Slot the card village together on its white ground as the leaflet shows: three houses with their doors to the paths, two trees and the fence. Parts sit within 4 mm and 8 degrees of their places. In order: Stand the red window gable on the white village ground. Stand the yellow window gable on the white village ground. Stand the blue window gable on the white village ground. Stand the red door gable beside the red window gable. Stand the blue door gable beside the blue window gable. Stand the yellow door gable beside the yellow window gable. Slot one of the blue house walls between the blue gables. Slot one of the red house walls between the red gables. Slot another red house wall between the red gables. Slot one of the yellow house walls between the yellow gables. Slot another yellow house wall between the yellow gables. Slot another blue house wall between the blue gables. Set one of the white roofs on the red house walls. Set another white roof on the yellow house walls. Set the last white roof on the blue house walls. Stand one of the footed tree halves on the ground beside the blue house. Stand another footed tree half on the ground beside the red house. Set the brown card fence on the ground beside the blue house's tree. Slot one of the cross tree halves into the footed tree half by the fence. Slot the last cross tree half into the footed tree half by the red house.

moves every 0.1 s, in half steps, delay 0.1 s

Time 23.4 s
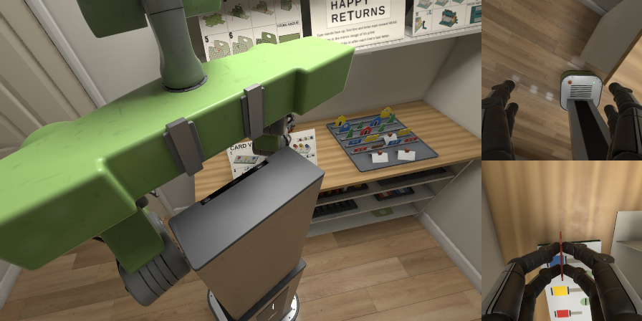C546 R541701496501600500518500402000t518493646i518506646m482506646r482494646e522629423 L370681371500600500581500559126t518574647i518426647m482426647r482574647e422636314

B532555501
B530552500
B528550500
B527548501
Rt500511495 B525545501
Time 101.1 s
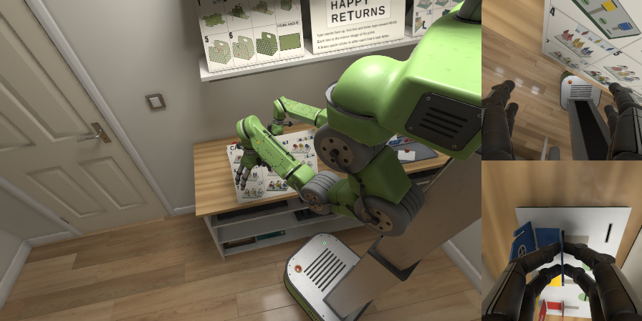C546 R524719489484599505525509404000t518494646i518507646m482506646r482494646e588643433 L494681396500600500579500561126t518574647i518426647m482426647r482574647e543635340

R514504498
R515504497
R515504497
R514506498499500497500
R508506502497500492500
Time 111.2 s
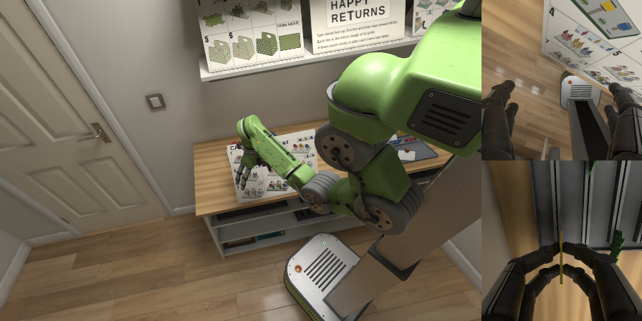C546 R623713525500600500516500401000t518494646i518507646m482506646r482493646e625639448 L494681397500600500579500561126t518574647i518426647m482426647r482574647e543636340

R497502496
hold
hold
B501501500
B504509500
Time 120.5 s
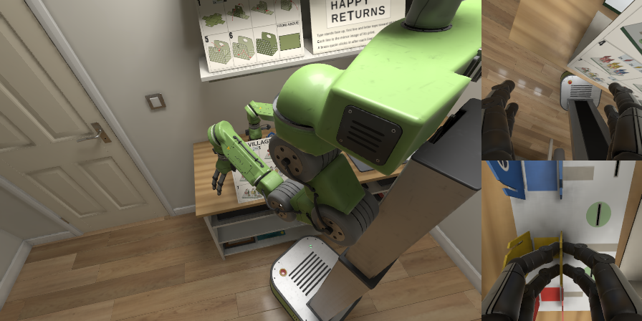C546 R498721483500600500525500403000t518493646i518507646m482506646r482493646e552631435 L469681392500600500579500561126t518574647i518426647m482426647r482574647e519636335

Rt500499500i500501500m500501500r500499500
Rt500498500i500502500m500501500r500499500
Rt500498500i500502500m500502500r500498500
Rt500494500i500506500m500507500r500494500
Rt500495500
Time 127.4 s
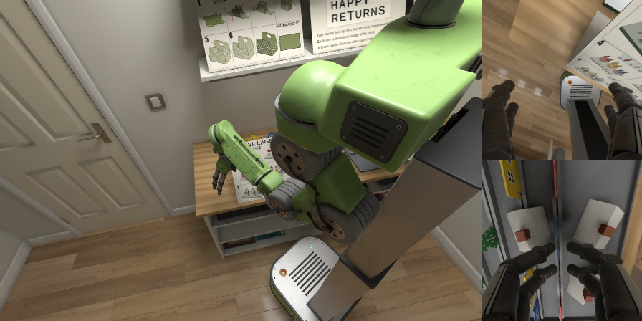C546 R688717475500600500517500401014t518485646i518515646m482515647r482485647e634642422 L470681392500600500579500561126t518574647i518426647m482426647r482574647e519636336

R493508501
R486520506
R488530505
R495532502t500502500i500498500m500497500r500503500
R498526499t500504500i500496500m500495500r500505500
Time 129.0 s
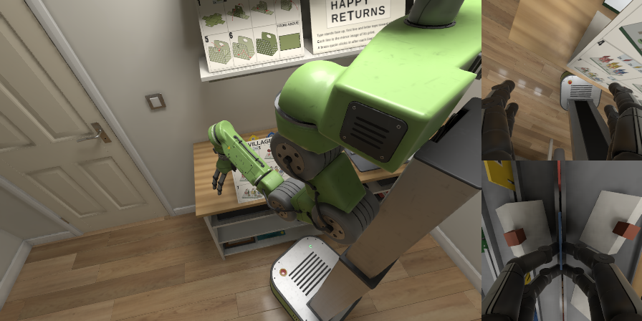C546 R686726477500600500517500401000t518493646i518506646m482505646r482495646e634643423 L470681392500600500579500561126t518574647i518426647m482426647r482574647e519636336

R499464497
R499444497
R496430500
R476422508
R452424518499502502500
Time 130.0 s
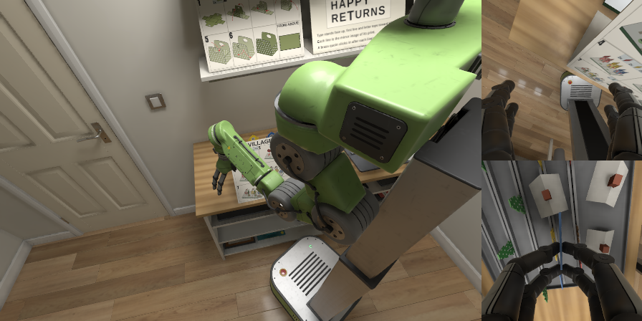C546 R666702485501600500502500400000t518493646i518506646m482505646r482495646e622642421 L470681392500600500579500561126t518574647i518426647m482426647r482574647e519636336

R396498532500532500500
R395498529500532500500
R396498528501532503500
R395496525501532503500
R395496525501532503500
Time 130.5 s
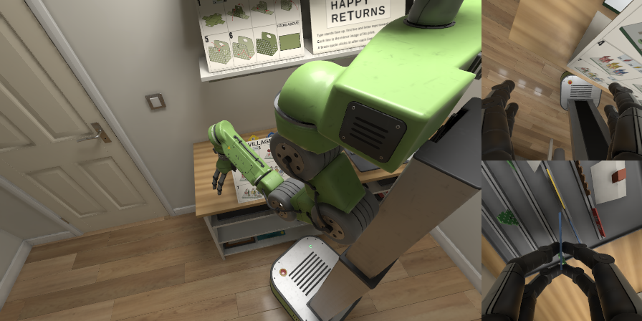C546 R638702494501600500472500404000t518493646i518506646m482505646r482495646e612645422 L470681392500600500579500561126t518574647i518426647m482426647r482574647e519636336

R394496522502532501500
R395496520502534501500
R394496518499534502500
R393498515499532502500
R393496515502532501500
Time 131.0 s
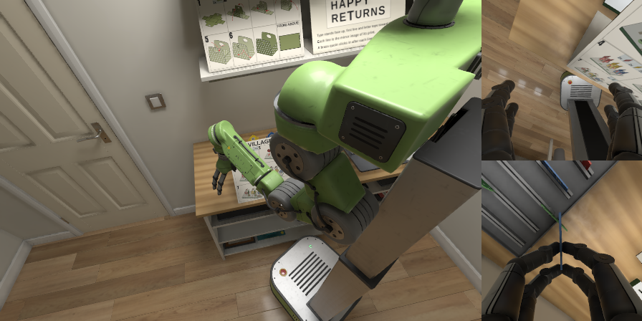C546 R609701501501600500443500418000t518493646i518506646m482505646r482495646e604646424 L470681392500600500579500561126t518574647i518426647m482426647r482574647e519636335

R393496512502532501500
R392496510501532503500
R393496508501532503500
R393496506501532503500
R394496504501532503500
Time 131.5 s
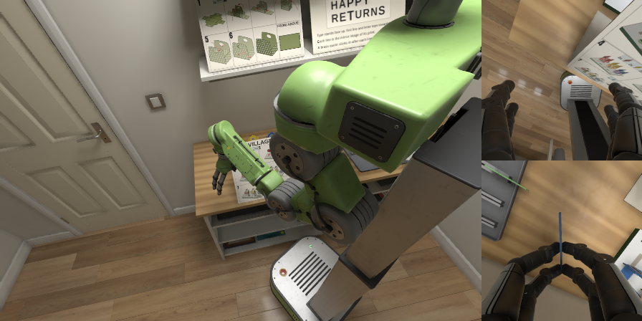C546 R579701505501600500421501438000t518493646i518506646m482505646r482495646e594646429 L470681392500600500579500561126t518574647i518426647m482426647r482574647e519636335

R393496503502532501500
R394496502500532500500
R393496499499532502500
R395496498501530503500
R406496495502524501500
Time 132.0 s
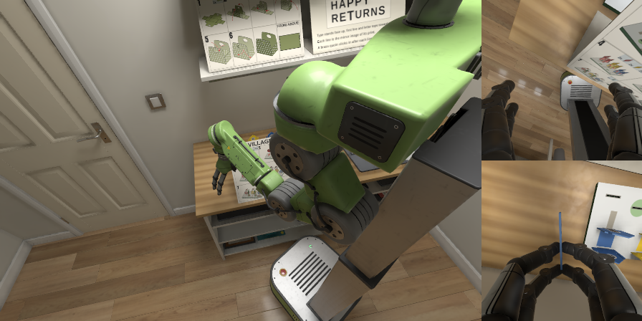C546 R550700506501600499407501464000t518493646i518506646m482505646r482495646e581642436 L470681392500600500579500561126t518574647i518426647m482426647r482574647e519636335

R418498494502514501500
R436506494501506503500
R454514497
R477518497
R495518497
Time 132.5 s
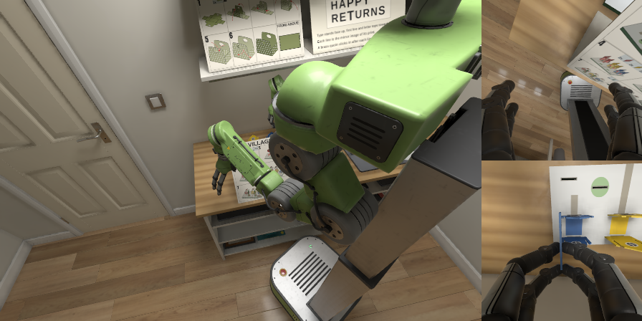C546 R529702505501600499403501476000t518493646i518506646m482505646r482495646e570637440 L469681392500600500579500561126t518574647i518426647m482426647r482574647e519636335

R503512499
hold
hold
hold
R502506496
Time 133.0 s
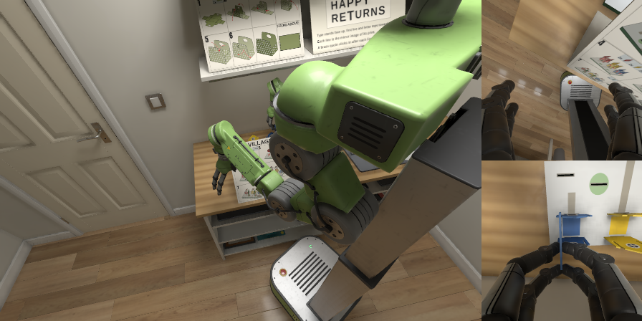C546 R528705505500600499403500476000t518493646i518506646m482505646r482495646e570637440 L470681392500600500579500561126t518574647i518426647m482426647r482574647e519636335

R502516496
R501518498501500498500
R501514498
R503520499500500500500
R501526498
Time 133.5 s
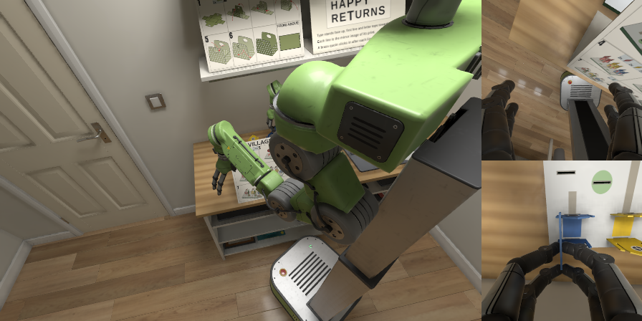C546 R528709505501600500403501476000t518493646i518506646m482505646r482495646e570637440 L470681392500600500579500561126t518574647i518426647m482426647r482574647e519636335

R501526498
R501526498
R502522496
R501514498
R502512496
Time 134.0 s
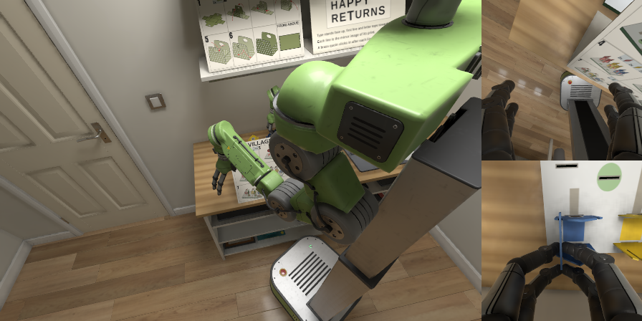C546 R528716505501600499403501476000t518493646i518506646m482505646r482495646e569637442 L470681392500600500579500561126t518574647i518426647m482426647r482574647e519636335

R501508498
hold
R503500499
hold
hold
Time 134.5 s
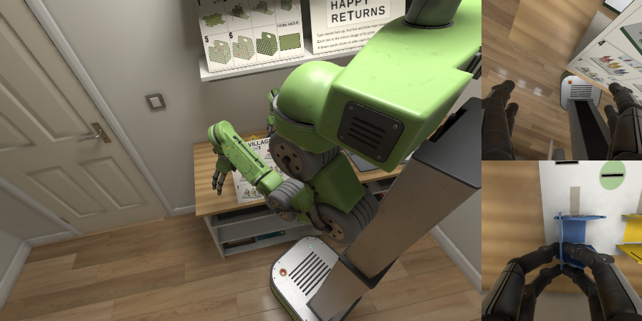C546 R528718505501600499403501476000t518493646i518506646m482505646r482495646e569637442 L470681392500600500579500561126t518574647i518426647m482426647r482574647e519636335

hold
hold
hold
R502496496
hold
hold
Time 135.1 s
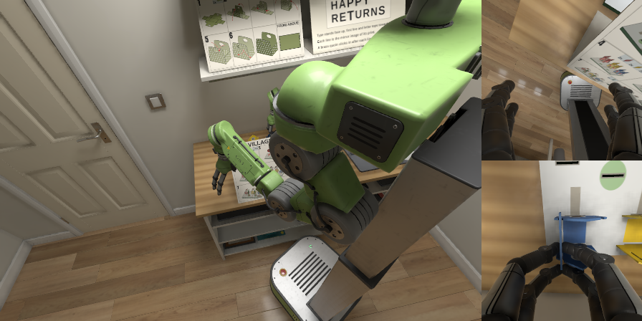C546 R529718505501600499403501476000t518493646i518506646m482505646r482495646e569637442 L470681392500600500579500561126t518574647i518426647m482426647r482574647e519636335

hold
R503512499
R503522499
R503520499
R501512498
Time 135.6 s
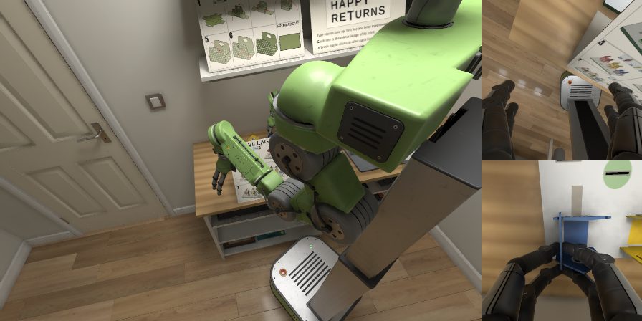C546 R529721505501600499403501476000t518493646i518506646m482505646r482495646e568636443 L470681392500600500579500561126t518574647i518426647m482426647r482574647e519636335

hold
hold
hold
hold
hold
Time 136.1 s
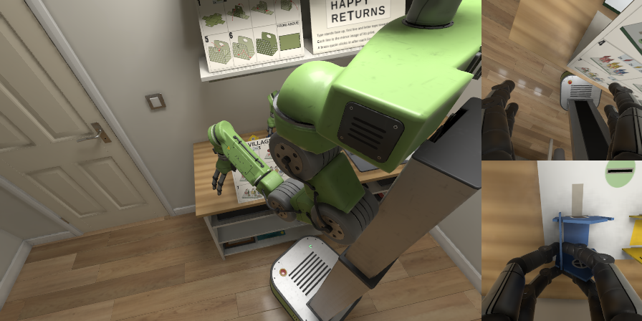C546 R529722505501600499403501476000t518493646i518506646m482505646r482495646e568636443 L470681392500600500579500561126t518574647i518426647m482426647r482574647e519636335

hold
Rt500509496i500488494m500486493r500514493
Rt500503499i500496498m500496498r500504498
Rt500499500i500501500m500501500r500499500
R501498498t500499500i500501500m500501500r500499500
Rt500498500i500501500m500501500r500498500
Rt500498500i500502500m500502500r500498500
Rt500494500i500506500m500507500r500494500
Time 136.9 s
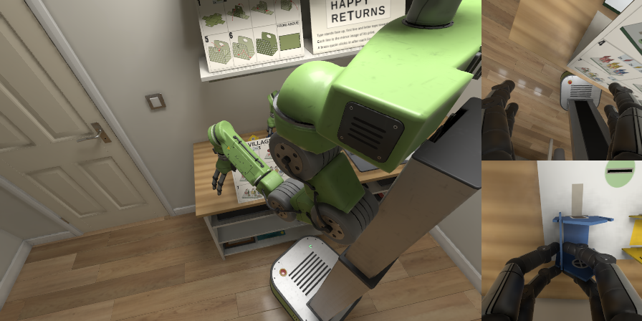C546 R529722505501600499403501476001t518491646i518508646m482507647r482492646e568636443 L470681392500600500579500561126t518574647i518426647m482426647r482574647e519636335

Ri500506500m500507500r500494500
Rt500497500r500495500
R504494497
R502484496
R502472496r500499500
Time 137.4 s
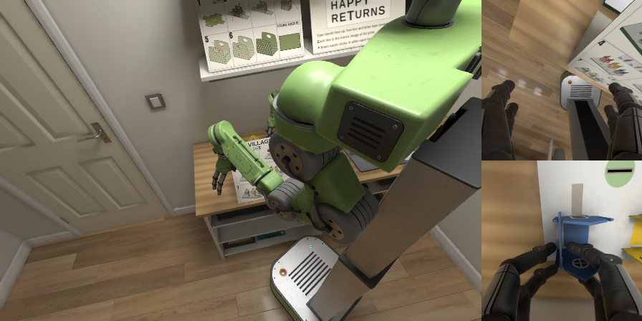C546 R529722505501600499403501476013t518485646i518514646m482514647r482486646e568636443 L470681392500600500579500561126t518574647i518426647m482426647r482574647e519636335

R504458497
R511450497
R530454495
R548468491
R551486488
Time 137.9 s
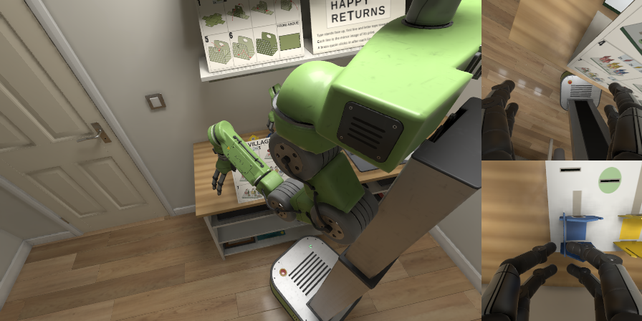C546 R532712505501600500403500476013t518485646i518514646m482515647r482485646e572640439 L469681392500600500579500561126t518574647i518426647m482426647r482574647e519636335

R545502492
R530514495
R515518497
R506512496
hold
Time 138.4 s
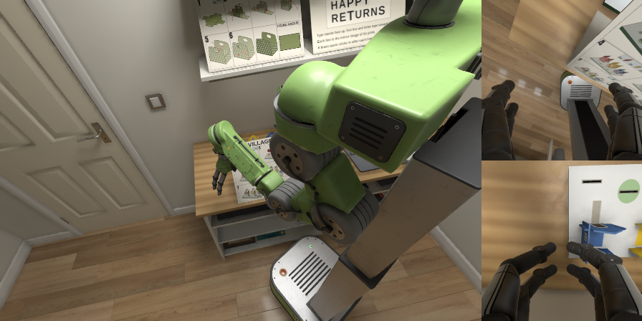C546 R541712503501600499403500476013t518485646i518514646m482515647r482485646e577644436 L470681392500600500579500561126t518574647i518426647m482426647r482574647e519636335

hold
hold
B498496500
B493485500
B486472500
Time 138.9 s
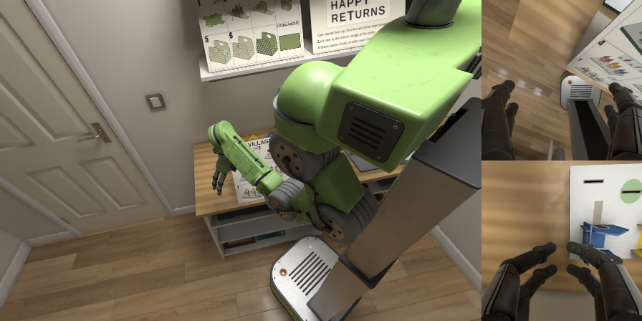C546 R542713503501600499403501476013t518485646i518514646m482515647r482485646e578644436 L470681392500600500579500561126t518574647i518426647m482426647r482574647e520636335

B482465500
B483466500
B488476500
B495490500
hold
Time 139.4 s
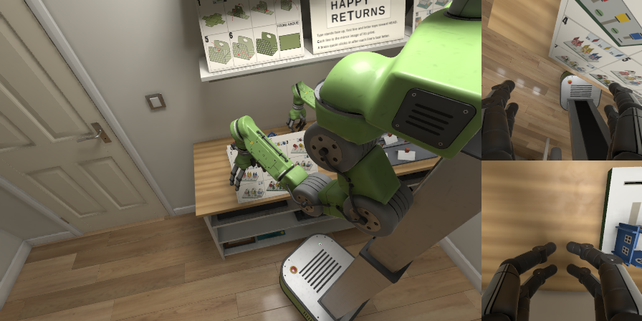C546 R561713507500600499403500476013t518485646i518514646m482515647r482485646e595644439 L490680396499600500579501561126t518574647i518426647m482426647r482574647e537636339

hold
hold
hold
hold
hold
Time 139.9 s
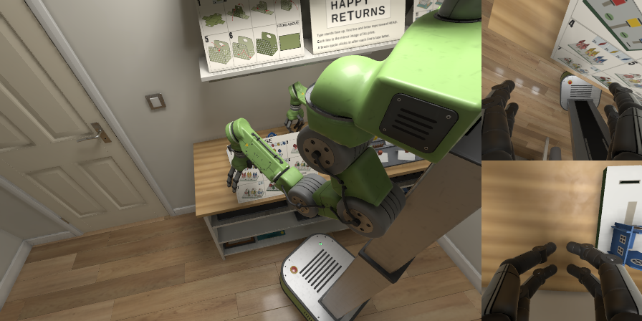C546 R557713506502600500403502476013t518485646i518514646m482515647r482485646e595644439 L485682395501600500579499561126t518574647i518426647m482426647r482574647e537636339

hold
hold
hold
R508492497
R530486499
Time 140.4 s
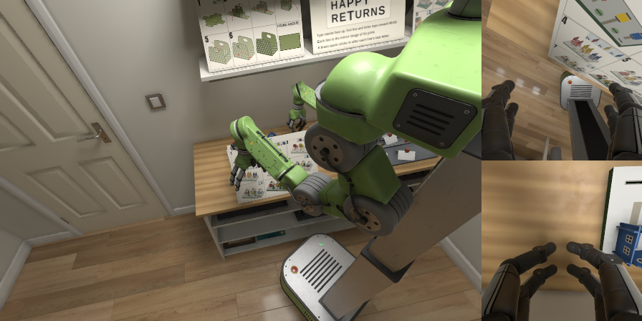C546 R559713507501600499403501476013t518485646i518514646m482515647r482485646e595644439 L488681396500600500579500561126t518574647i518426647m482426647r482574647e537636339

R555488501500494500500
R576494501500486500500
R591498502500478500500
R602498503500472500500
R606498498500468500500
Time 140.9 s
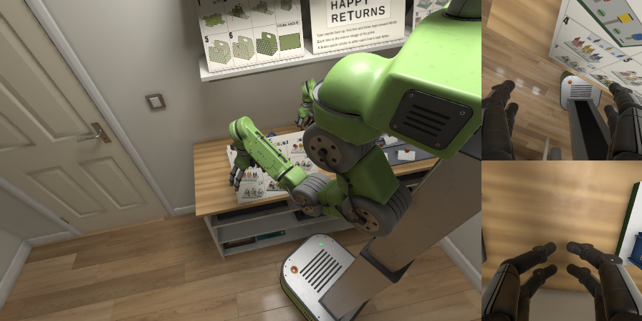C546 R575711507501600500406500467013t518485646i518515646m482515647r482485646e603647435 L487681395500600500579500561126t518574647i518426647m482426647r482574647e537636339

R607500497500466500500
R608498495499466497500
R609498493499466497500
R610498491501466498500
R609498489500468500500
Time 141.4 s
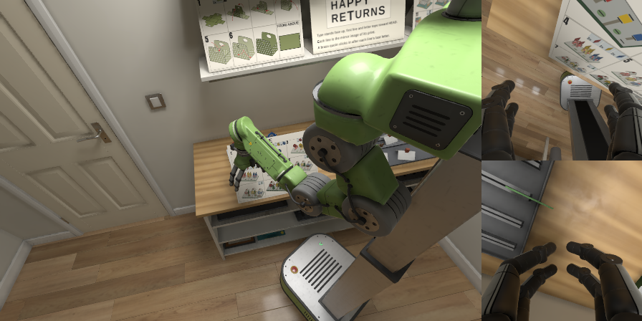C546 R604711507500600500421500439013t518485646i518515646m482515647r482485646e614650430 L487681395500600500579500561126t518574647i518426647m482426647r482574647e537636339

R608498486500468500500
R609498484501466498500
R608498483501466498500
R607498481499466497500
R606498478499466497500
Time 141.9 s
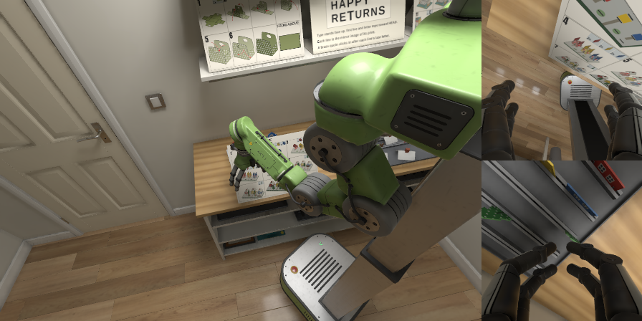C546 R634711503500600500443500418013t518485646i518515646m482515647r482485646e624650427 L487681396500600500579500561126t518574647i518426647m482426647r482574647e537636339

R607496476501466498500
R606496473501466498500
R605496471501466498500
R604498468500466500500
R604498468500466500500
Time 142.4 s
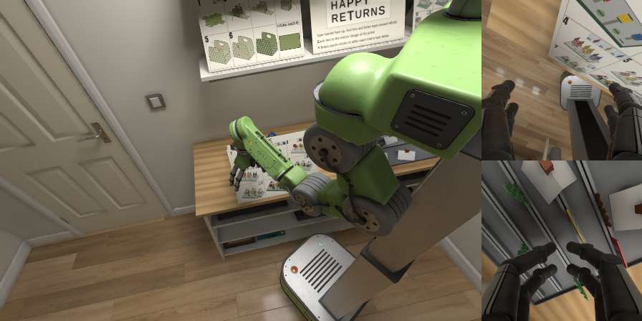C546 R663710497500600501472501404013t518485646i518515646m482515647r482485646e633648425 L487681396500600500579500561126t518574647i518426647m482426647r482574647e537636339

R603498465499466497500
R602496463499466497500
R601498460501466498500
R599498461501468498500
R592504462501476498500
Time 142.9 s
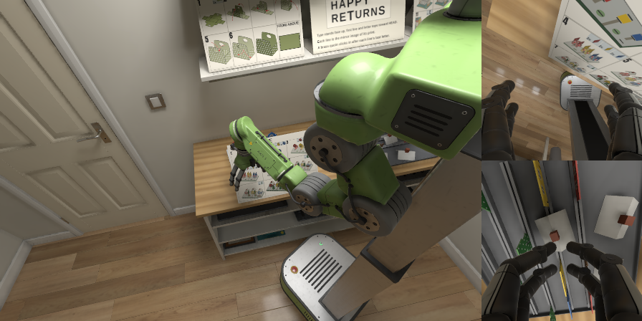C546 R691710488499600500504500400013t518485646i518515646m482515647r482485646e644645427 L487681396500600500579500561126t518574647i518426647m482426647r482574647e537636339

R581510465501484498500
R560522470
R540528478
R523530487
R509524496
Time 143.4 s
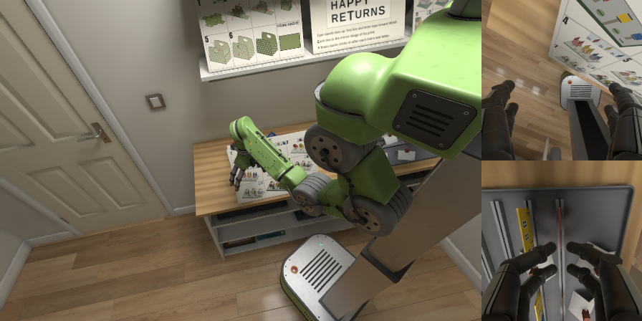C546 R710715480499600500517501401013t518485646i518515646m482515647r482485646e655642427 L488681395500600500579500561126t518574647i518426647m482426647r482574647e537636339

R501512498
hold
hold
hold
R498508504
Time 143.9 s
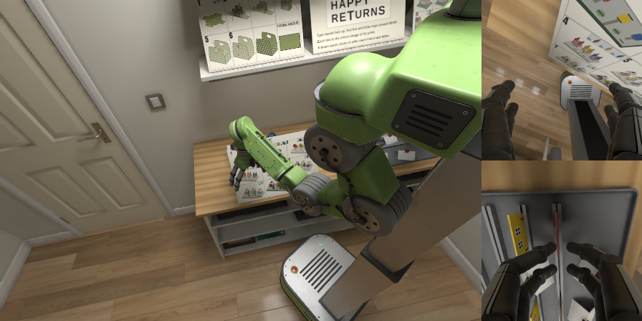C546 R712719479500600501517501401013t518485646i518515646m482515647r482485646e656642428 L487681396500600500579500561126t518574647i518426647m482426647r482574647e537636339

R497520510
R496528507
R499530502t500502500i500498500m500497500r500503500
R498524499t500504500i500496500m500495500r500505500
R499514497i500496500m500495500
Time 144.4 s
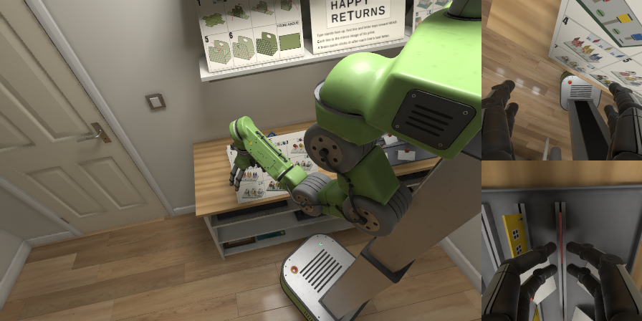C546 R711725481500600500517500401012t518486646i518514646m482514647r482485646e657642430 L488681396500600500579500561126t518574647i518426647m482426647r482574647e537636339

R499506497t500504500i500496500m500494500r500505500
Rt500504500i500496500m500494500r500505500
R499498497t500504500i500496500r500505500
Rt500504500i500495500m500497499r500505500
Rt500501500i500497499m500496498r500503499
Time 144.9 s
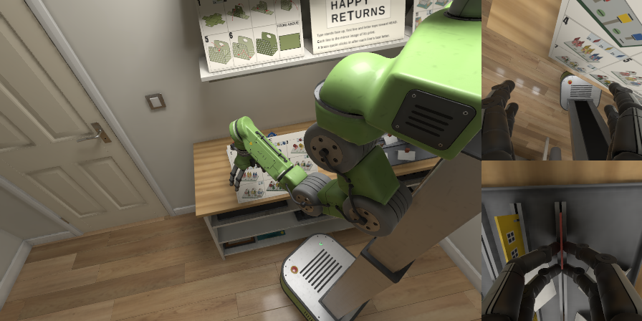C546 R711727481500600501517501401001t518492646i518509647m482507647r482492647e657642430 L487681395500600500579500561126t518574647i518426647m482426647r482574647e537636339

Rt500506497i500490495m500488495r500510495
Rt500511494i500483491m500481490r500517490
Rt500513493i500482490m500479489r500519489
R499496497i500481491r500520490
R499484497r500519490
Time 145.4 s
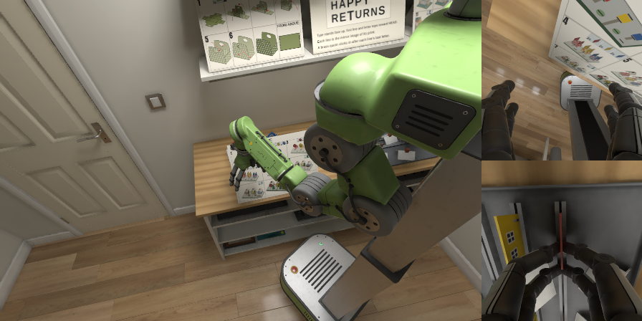C546 R711727481500600501517501401000t518494646i518507646m482505646r482494646e657642430 L487681396500600500579500561126t518574647i518426647m482426647r482574647e537636339

R496468498
R484456501
R468452501
R456460502
R453472503
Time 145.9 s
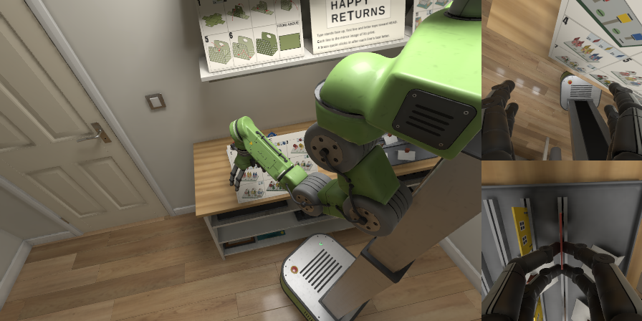C546 R708719481500600501517501401000t518494646i518507646m482505646r482494646e653643427 L488681396500600500579500561126t518574647i518426647m482426647r482574647e537636339

R461482502
R470488501
R484494501
hold
hold
